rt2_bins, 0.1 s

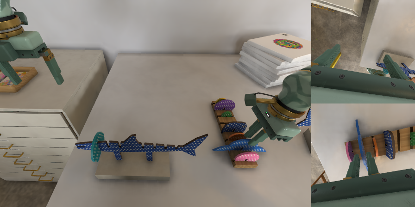R 419 -298 87, 1 17 -99, 100 -3 0, 18. L 504 327 249, 0 0 -100, 0 -100 0, 110. Base. Head 0 43. Camera 158 0 484, 73 0 -69, 0 -100 0

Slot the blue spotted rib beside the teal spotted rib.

0 128 128 127 127 128 128 213 128 128 128 128 128 128 0 128 128 128 128 128
